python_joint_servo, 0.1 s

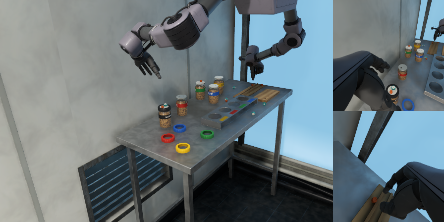R joints -14 23 77 -16 -61 96, 298 -548 71, 0 0 -100, 13 -99 0, 8, tips 15 30 124, 22 63 126, 5 44 75, -11 40 66, -27 37 60. L joints -15 64 116 100 -61 -18, 351 331 321, -32 -38 -87, -77 64 0, 96, tips 15 12 123, 26 -105 124, 5 -106 125, -16 -106 122, -40 -102 103. Torso joints 742. Base. Camera -560 1260 687, 63 -67 -39, -75 -66 -7
right.servo_j([-0.247, 0.407, 1.341, -0.284, -1.068, 1.684])
right.gripper.move(0.008)
right.move_thumb(0.015, 0.030, 0.124)
right.move_index(0.022, 0.063, 0.126)
right.move_middle(0.005, 0.044, 0.075)
right.move_ring(-0.011, 0.040, 0.066)
right.move_little(-0.027, 0.037, 0.060)
left.servo_j([-0.257, 1.122, 2.020, 1.751, -1.059, -0.319])
left.gripper.move(0.096)
left.move_thumb(0.015, 0.012, 0.123)
left.move_index(0.026, -0.105, 0.124)
left.move_middle(0.005, -0.106, 0.125)
left.move_ring(-0.016, -0.106, 0.122)
left.move_little(-0.040, -0.102, 0.103)
torso.move(0.742)
base.move(0.000, 0.000, 0.000)

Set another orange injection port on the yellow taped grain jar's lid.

right.servo_j([-0.228, 0.432, 1.260, -0.235, -1.128, 1.838])
right.gripper.move(0.009)
right.move_little(-0.027, 0.038, 0.060)
left.servo_j([-0.257, 1.122, 2.020, 1.750, -1.060, -0.319])
